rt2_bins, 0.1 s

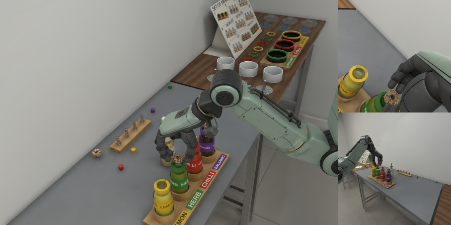R 419 218 176, 0 0 -100, 93 38 0, 35, tips 20 28 149, 31 82 150, 8 83 150, -13 51 69. Base. Camera -27 702 810, 56 -58 -59, -75 -66 -6

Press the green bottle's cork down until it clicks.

0 128 128 132 128 128 128 166 128 129 128 128 128 128 128 128 128 128 127 129 128 128 128
